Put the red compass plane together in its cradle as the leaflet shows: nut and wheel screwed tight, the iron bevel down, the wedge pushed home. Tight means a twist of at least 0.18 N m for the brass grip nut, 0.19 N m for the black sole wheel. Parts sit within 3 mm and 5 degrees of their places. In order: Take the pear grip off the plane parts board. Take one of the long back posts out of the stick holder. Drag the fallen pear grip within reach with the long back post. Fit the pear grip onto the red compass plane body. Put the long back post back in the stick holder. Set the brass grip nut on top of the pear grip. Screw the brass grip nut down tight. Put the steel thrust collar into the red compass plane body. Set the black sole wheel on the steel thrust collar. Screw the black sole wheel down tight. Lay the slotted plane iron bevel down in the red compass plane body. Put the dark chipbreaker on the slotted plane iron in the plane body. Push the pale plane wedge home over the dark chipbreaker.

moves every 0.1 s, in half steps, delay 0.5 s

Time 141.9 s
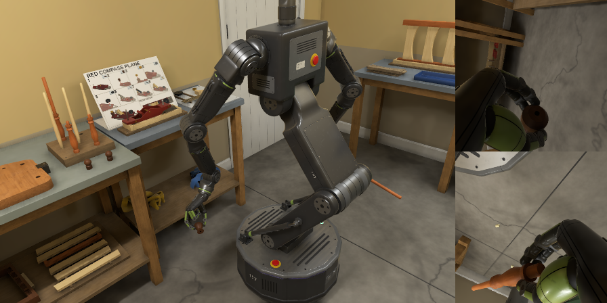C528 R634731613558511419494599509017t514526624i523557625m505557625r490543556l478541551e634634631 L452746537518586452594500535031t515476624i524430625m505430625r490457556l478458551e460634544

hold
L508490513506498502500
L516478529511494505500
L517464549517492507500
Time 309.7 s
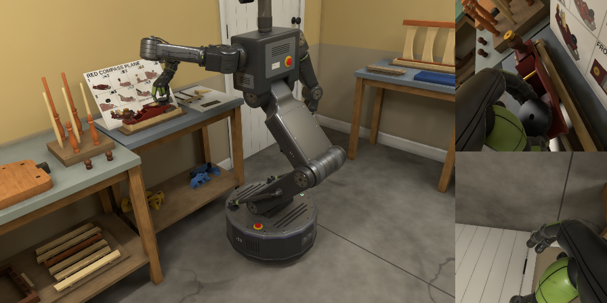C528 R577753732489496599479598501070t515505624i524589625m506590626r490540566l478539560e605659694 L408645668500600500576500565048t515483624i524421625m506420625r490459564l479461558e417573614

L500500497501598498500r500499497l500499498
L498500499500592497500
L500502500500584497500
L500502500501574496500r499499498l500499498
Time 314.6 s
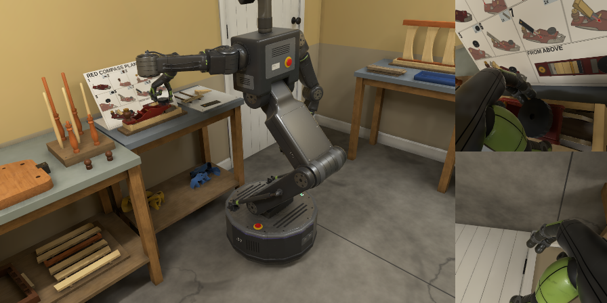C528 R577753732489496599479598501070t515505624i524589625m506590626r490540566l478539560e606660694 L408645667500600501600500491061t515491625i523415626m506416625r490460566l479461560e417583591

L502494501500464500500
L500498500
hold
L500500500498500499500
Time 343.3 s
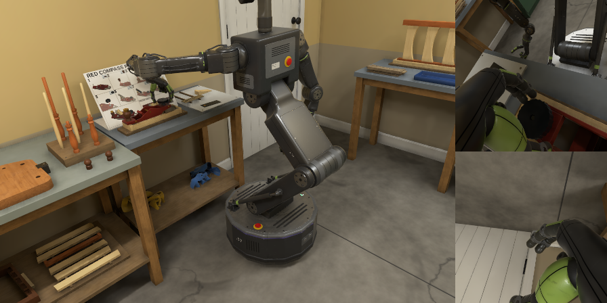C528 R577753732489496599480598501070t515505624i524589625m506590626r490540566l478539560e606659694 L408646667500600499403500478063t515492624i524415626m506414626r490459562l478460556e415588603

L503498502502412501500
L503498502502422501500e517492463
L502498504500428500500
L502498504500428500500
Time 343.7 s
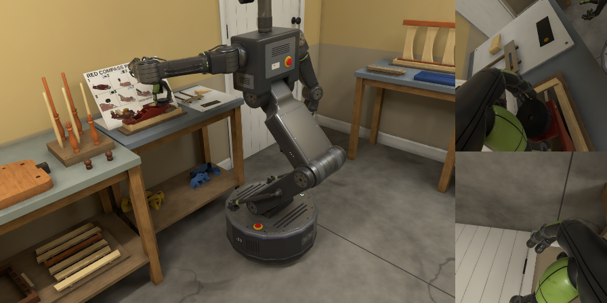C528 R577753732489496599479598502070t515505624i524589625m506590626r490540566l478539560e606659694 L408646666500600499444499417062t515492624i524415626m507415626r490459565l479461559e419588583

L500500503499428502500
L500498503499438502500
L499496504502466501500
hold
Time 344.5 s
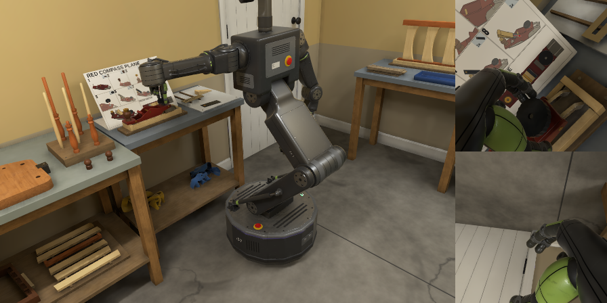C528 R577753732489496599479598502070t515505624i524589625m506590626r490540566l478539560e605659693 L409646667500600500550500413062t515492624i524415626m507415626r490459565l479461559e425586570

hold
L499502502
hold
L502500501
L502498501
Lt500495500i500504500m500505500
L499496504499500502500
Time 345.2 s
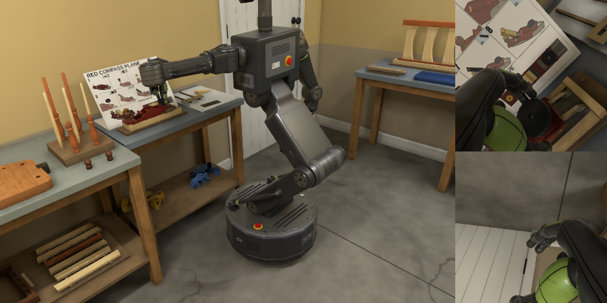C528 R577753732489496599479598502070t515505624i524589625m506590626r490540566l478539560e605659693 L409646667500600500550500413062t515492624i524415626m507415626r490459565l479461559e425586570

L499494504t500495500i500504500m500505500
L498496503500502500500t500496500i500505500m500506500
L499498502t500496500i500505500m500506500
L500498500500502500500t500496500i500505500m500500499
Lt500497500i499502500m499503499
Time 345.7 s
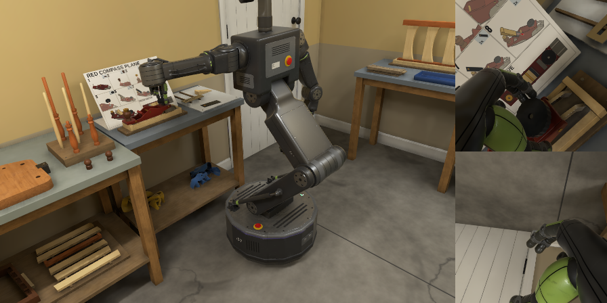C528 R577753732489496599479598502070t515505624i524589625m506590626r490540566l478539560e605659693 L409646666500600500550500413060t515491624i524415626m507415626r490459565l479461559e425587570

L502500501500502500500t500486498i499507499m499508498r500500499l500500499
Lt501476496i498512498m499514497r500500497l501500497
L502498501500502500500t501471493i499515497m500515496
Lt502471493i499516497m500516496r500500497
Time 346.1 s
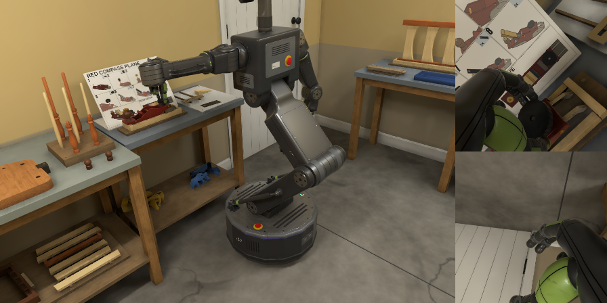C528 R577753732489496599479598502070t515505624i524589625m506590626r490540566l478539560e605659693 L408646667500600500549500413050t516486624i524421626m507421626r490459565l479461559e424586571

L500498500500502500500t501471493r500500497l501499498
Ll500500498
L502498501500502500500r500500497l500500498
L502498501498508499500r500499497l500500498
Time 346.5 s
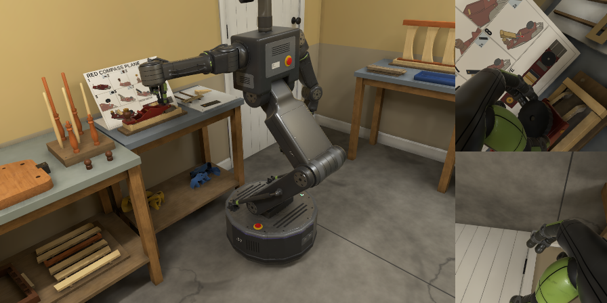C528 R577753732489496599479598502070t515505624i524589625m506590626r490540566l478539560e605659693 L408646667500600500548500412047t516484624i524422626m506422625r490459564l479461557e424586570

L500500500498522499500
L502500501500532500500r500499497l500499498
L503500500500534500500
L503500500500534500500
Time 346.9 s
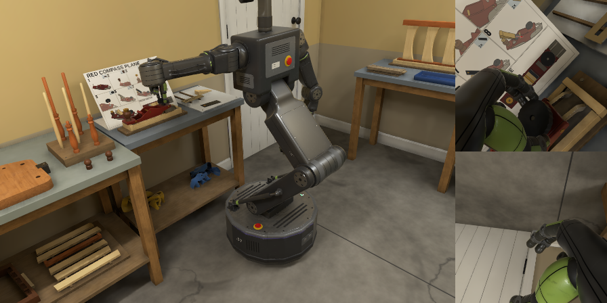C528 R577753732489496599479598502070t515505624i524589625m506590626r490540566l478539560e605659693 L408646667500600500547500412046t516483624i525423625m506422625r490459561l479460555e425586570

L502500501498536499500t500472493r500499499l500499499
L503498500498534499500
L503498500500524500500
L502498501500500500500t497472493i498516497r500499499l500499500
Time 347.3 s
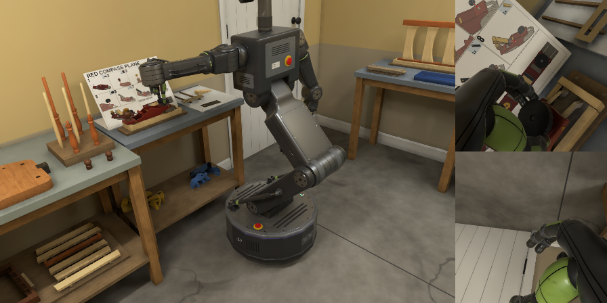C528 R577753732489496599479598502070t515505624i524589625m506590626r490540566l478539560e605659693 L408646667500600500534500406046t516484624i525423625m506422625r490459558l479460553e425586570

hold
hold
hold
hold
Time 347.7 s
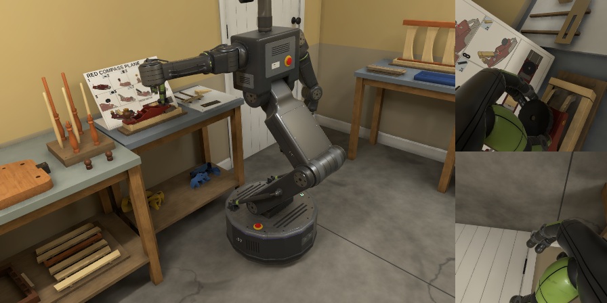C528 R577753732489496599479598502070t515505624i524589625m506590626r490540566l478539560e605659693 L408646667500600499510499401046t518483624i524423625m505422625r490458556l478459551e424587571

Lt497472493
L502498501500506500500
L502500501501512498500
L502500501501516498500t496472493m502516496
L502500501500516500500
hold
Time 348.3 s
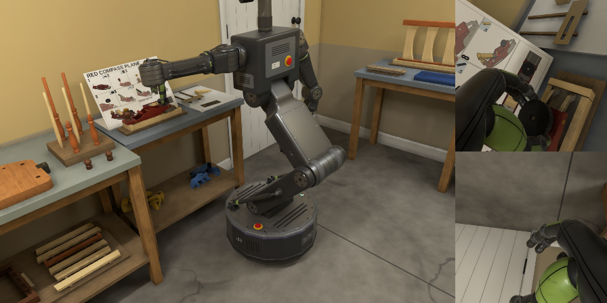C528 R577753732489496599479598502070t515505624i524589625m506590626r490540566l478539560e605659693 L408646667500600499511500401046t517483624i524423625m505422625r490457556l478458551e424587570

L502498501500496500500t495472493m501515496
hold
hold
hold
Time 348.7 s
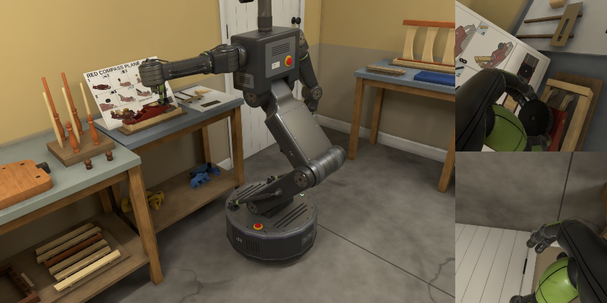C528 R577753732489496599479598502070t515505624i524589625m506590626r490540566l478539560e605659693 L408646667500600500504500400046t517483624i524423625m505423625r490457556l478458551e424587571

hold
L502500501500508500500
L502500501500514500500
L502500501501516498500
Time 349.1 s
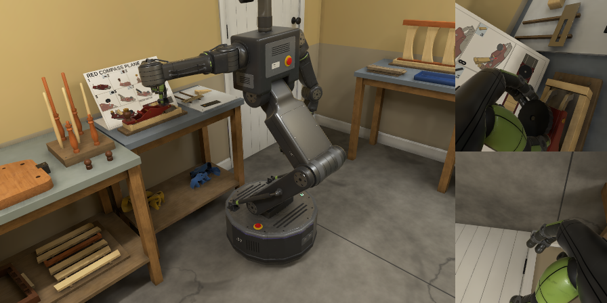C528 R577753732489496599479598502070t515505624i524589625m506590626r490540566l478539560e605659693 L408646667500600500504500400046t516483624i524423625m506422626r490457556l478458551e424587571

L502498501500496500500t495472492i498515497
hold
hold
L499498502
hold
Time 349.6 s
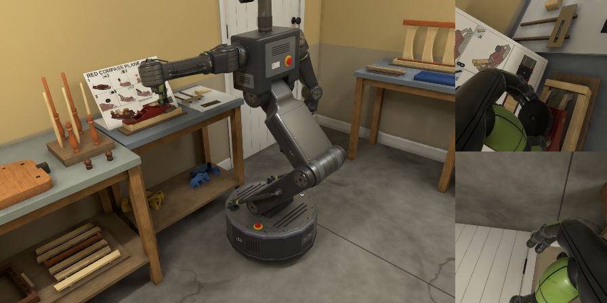C528 R577753732489496599479598502070t515505624i524589625m506590626r490540566l478539560e605659693 L408646667500600500500500400046t516483624i524423625m506422626r490457556l478458551e424587571

L499498502500504500500
L499500502500508500500
L499500502500514500500
L499500502498516499500
L499500502500498500500
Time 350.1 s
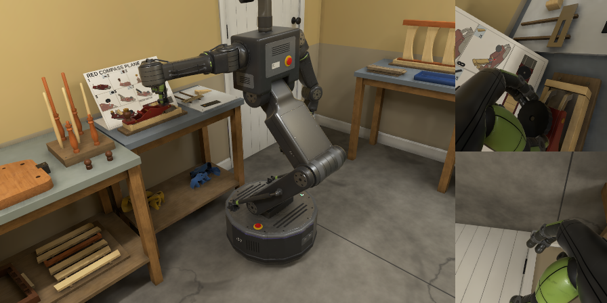C528 R577753732489496599479598502070t515505624i524589625m506590626r490540566l478539560e605659693 L408646667500600500502500400046t514484624i524423625m506422626r490457556l478458551e424587571

hold
hold
hold
hold
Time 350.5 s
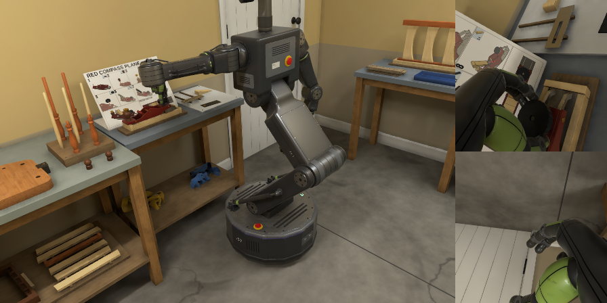C528 R577753732489496599479598502070t515505624i524589625m506590626r490540566l478539560e605659693 L408646667500600501497501400046t515484624i524423625m506422626r490457556l478458551e424587571

L502500501498506499500
L502500501498512499500
L502500501500516500500
L502498501500498500500
L502498501
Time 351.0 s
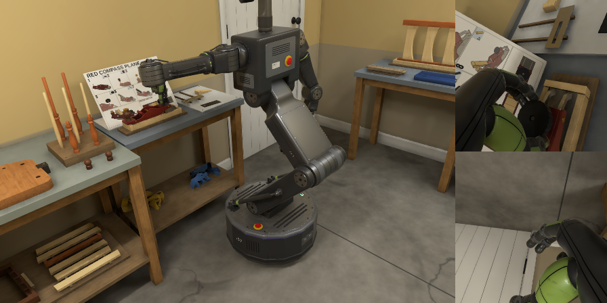C528 R577753732489496599479598502070t515505624i524589625m506590626r490540566l478539560e605659693 L408646667500600501499501400046t515484624i524423625m506422625r490457556l478458551e424587571

hold
hold
hold
L502500501500508500500
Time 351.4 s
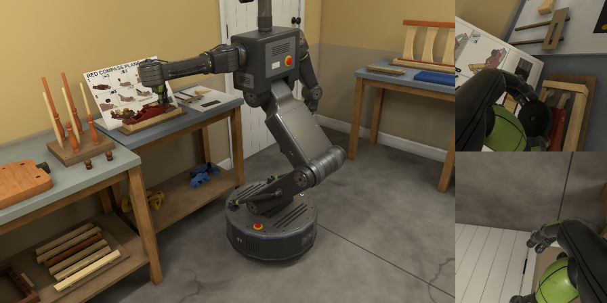C528 R577753732489496599479598502070t515505624i524589625m506590626r490540566l478539560e605659693 L408646667500600500493500400046t516484624i524423625m506423625r490457556l478458551e424587572

L502500501500514500500
L503500502498516499500
L502498501500496500500
hold
hold
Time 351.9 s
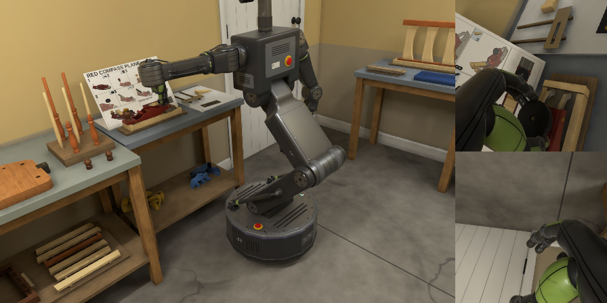C528 R577753732489496599479598502070t515505624i524589625m506590626r490540566l478539560e605659693 L408646667500600500497500400046t515484624i524423625m506422625r490457556l478458551e424587571

hold
hold
L502500501498508499500
L503500502498514499500
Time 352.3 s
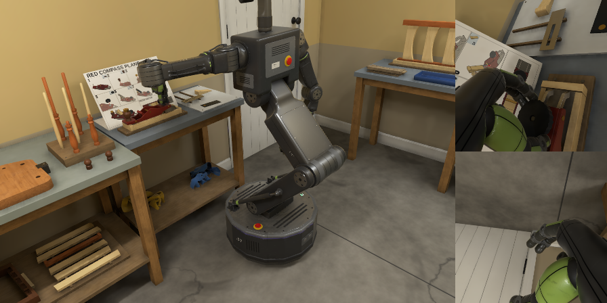C528 R577753732489496599480598502070t515505624i524589625m506590626r490540566l478539560e605659693 L408646667500600500494500400046t516484624i524423625m506423625r490457556l478458551e424587572

hold
L502498501500496500500
hold
hold
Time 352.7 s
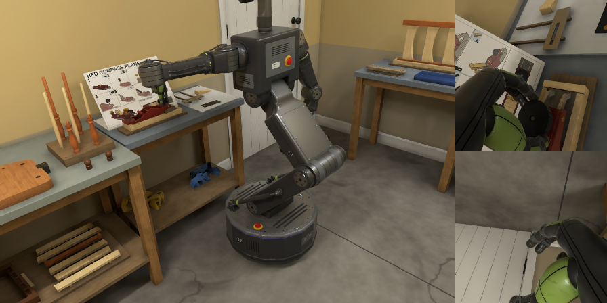C528 R577753732489496599479598502070t515505624i524589625m506590626r490540566l478539560e605659693 L408646667500600501495501400046t515484624i524423625m506422626r490457556l478458551e424587571

hold
hold
Lt497481497i499510499m501510498
Lt499496500i500502500m500502500
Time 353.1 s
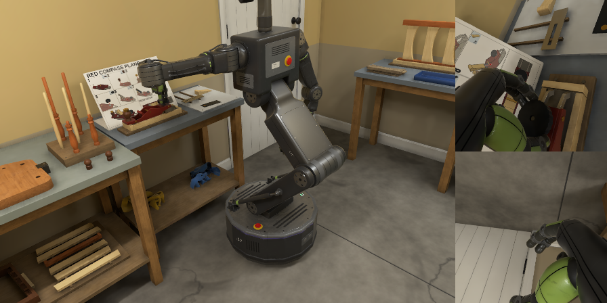C528 R577753732489496599479598502070t515505624i524589625m506590626r490540566l478539560e605659693 L408646667500600500494500400046t515484624i524423625m506422625r490457556l478458551e424588572

Lt500502500i500498500m500499500
Lt500503500i500496500m500496500
Lt500507500i500494500m500494500r500501501l500500501
Lt499508500i500493500m501492500r500502504l501502503
Lt499505500i500496500m501496500l501503504
Lt500501500r500501507l500501504
Lt500499500r500501505l500500502
Lr500501504l500500502
Lt500499500r500500502
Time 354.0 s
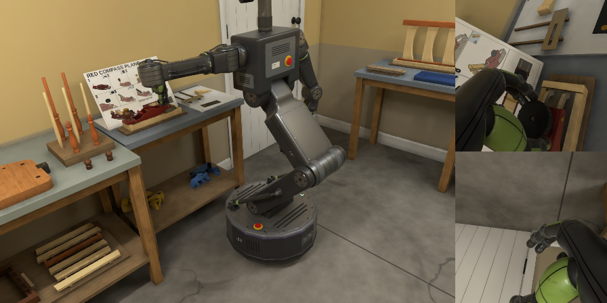C528 R577753732489496599479598502070t515505624i524589625m506590626r490540566l478539560e605659693 L408646667500600500493500400054t516488624i524419626m505419626r490457556l478458551e424588572

Lr500500502l500500502
hold
Ll501500502
Ll501501502
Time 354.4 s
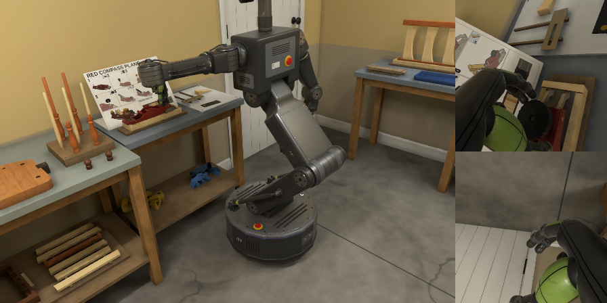C528 R577753732489496599479598502070t515505624i524589625m506590626r490540566l478539560e605659693 L408646667500600500493500400062t515492624i524415626m506414626r490459563l478460556e424588572

Ll501500501
L500498503l500500501
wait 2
L499484502
L499468502
L502452501
L502446501
L500454503
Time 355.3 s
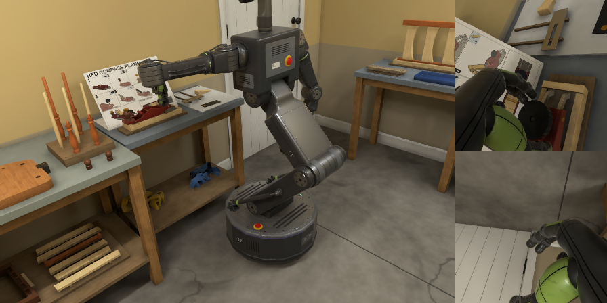C528 R577753732489496599479598502070t515505624i524589625m506590626r490540566l478539560e605659693 L408646667500600500493500400062t515491624i524415626m506414626r490460566l479461560e424588572

L500470503
L502484501
hold
L499498502
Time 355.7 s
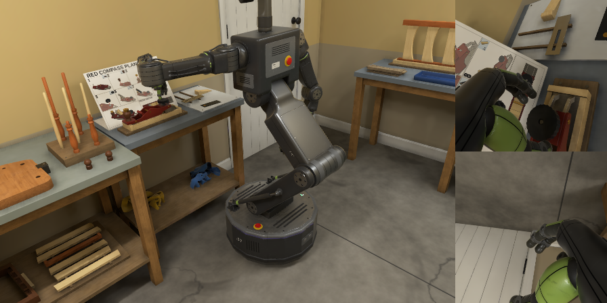C528 R577753732489496599479598502070t515505624i524589625m506590626r490540566l478539560e605659693 L408638667500600501493501400062t515491624i524415626m506414626r490460566l479461560e424587571

hold
hold
Lt500502500i499497500m500506498
Lt500508501i496490501m499519489
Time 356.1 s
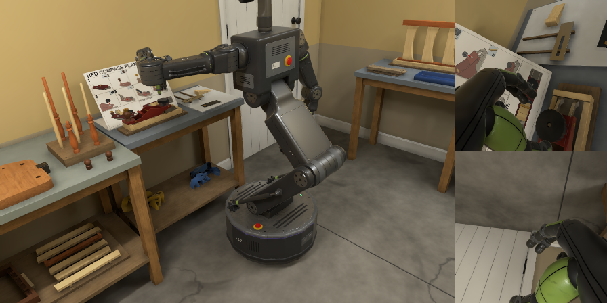C528 R577753732489496599479598502070t515505624i524589625m506590626r490540566l478539560e605659693 L408632667500600500493500400062t515491624i524415626m506414626r490460566l479461560e424585571

Lt500516500i495485500m499538469
Lt500518499i494486499m500535456
Lt500513498i494489497m501521461
hold
Lm500501492
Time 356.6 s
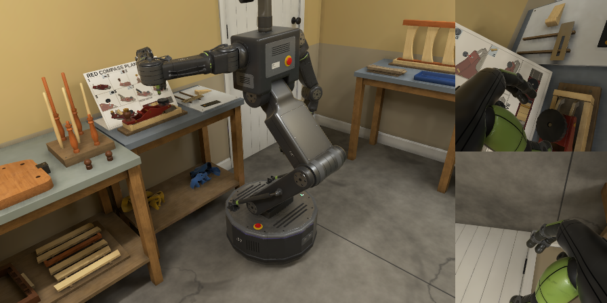C528 R577753732489496599479598502070t515505624i524589625m506590626r490540566l478539560e605659693 L408632667500600500493500400061t515492624i524415626m506415625r490460566l479461560e424585571

hold
L502500504t500495501i500506501
L510502517500494500500t500489501i500512501
L520506531500486500500t500486501i500511500
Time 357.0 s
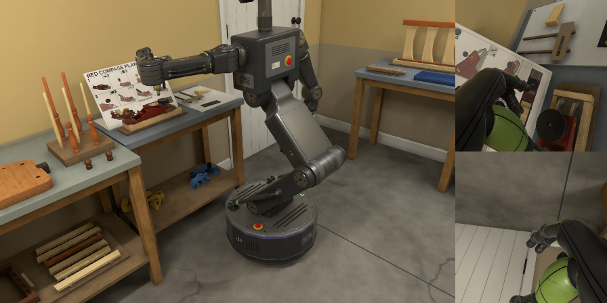C528 R577753732489496599479598502070t515505624i524589625m506590626r490540566l478539560e605659693 L408632667500600500493500400069t515510624i517397625m506456583r490460566l479461560e424585571

L530510551499478502500t500488498
L538512567499472502500t500489492i500507490
L548516584499464502500t500488485i500510484e473492572
L556518594500458500500t501488494i500508498m500500499e471492595
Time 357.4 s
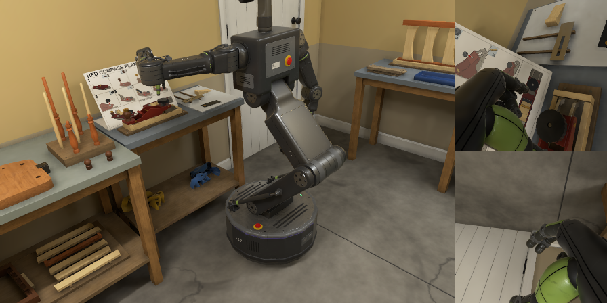C528 R577753732489496599479598502070t515505624i524589625m506590626r490540566l478539560e605659693 L408633667500600500494500400065t515509624i515402626m506457575r490460566l479461560e424585572

L560518602502456501500t500500499i500499498e474494612
L558520601500456503500t500500495i501501495
L560520602500454503500t500496495i501505496l500500499
L558524598502456501500t499500496i500501495m500500501l501500500
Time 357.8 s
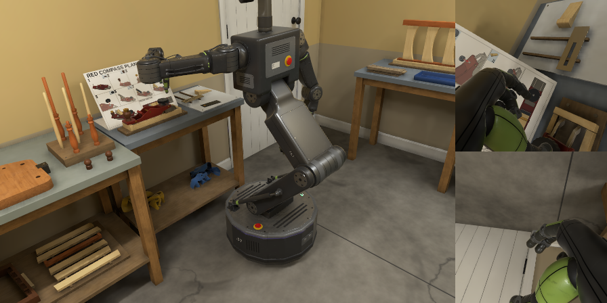C528 R577753732489496599479598502070t515505624i524589625m506590626r490540566l478539560e605659693 L415635679500600500512500401042t515493620i515415621m506457575r490460566l479461560e421585579

L554540590502460501500t500497500i500503499m501500500
L547558578502466501500t500493500i501508497m500500497r500500497l500500498e528534619
L533568550500480500500t500500499i500499500m500499500r499500500l500501500e526538580
L515568523500492500500t500497499i500502500m500500498r500500499l500500499e517536539
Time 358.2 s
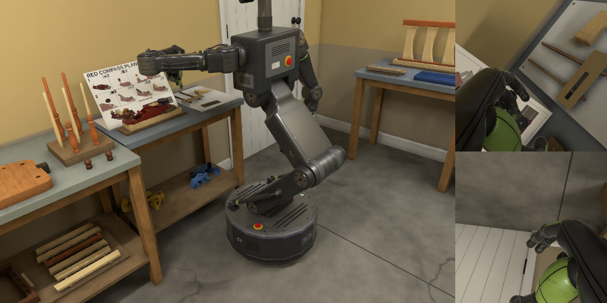C528 R577753732489496599479598501070t515505624i524589625m506590626r490540566l478539560e605659693 L430641704500600499547499412032t516486611i516421612m506457574r490460566l479461559e415585610

L506558509t500505500i499495500m500500502r500500502l500500501e508528516
L502546504t500499500i500501499m500500499r500500499l500500499
L502528501t500498499i500503498m500500497r500500497l500500497
L500516500t500497499i500503498r500500497l501500497
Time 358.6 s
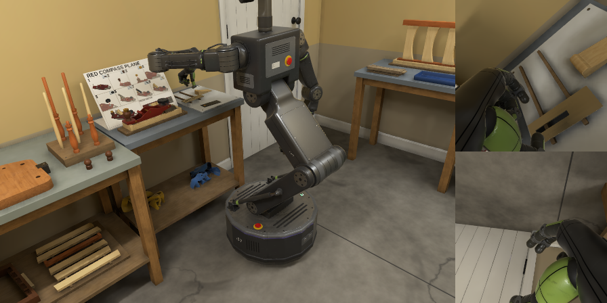C528 R577754732489496599479598501070t515505624i524589625m506590626r490540566l478539560e605659693 L439650720500600499565500424025t515481611i516426611m506457572r490460564l479461558e419590631

L500506500t500504498i500496499m500500502r500500502l500500502
Lt500505499r500500502l500500502
Lm500500504r500500502
Lr500500501l500500501
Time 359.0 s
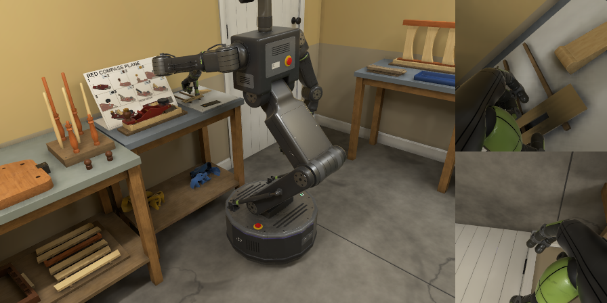C528 R577753732489496599479598501070t515505624i524589625m506590626r490540566l478539560e605659693 L440662722500600499567499425028t515483610i516424611m506456573r490460565l479461558e422596637

hold
hold
L500498497
hold
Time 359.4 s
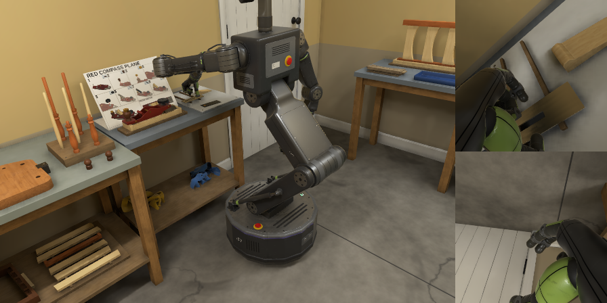C528 R577753732489496599479598501070t515505624i524589625m506590626r490540566l478539560e605659693 L441664722500600499567500425032t515485609i516421609m506456574r490460565l478461558e422598638

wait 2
L497500498
L493502495502498501500
L493504495
L496508495501498498500
L497508498
